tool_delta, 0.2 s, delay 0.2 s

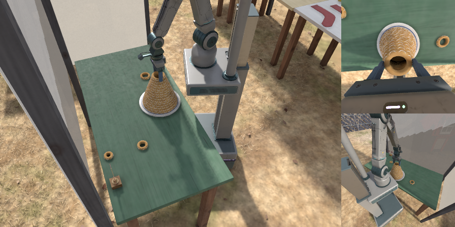R -75 983 1167, 2 100 0, -38 1 93, 78. Base. Camera 1207, 0 75 66, 100 0 0

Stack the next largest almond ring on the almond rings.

R499500502500500500515 B500500500
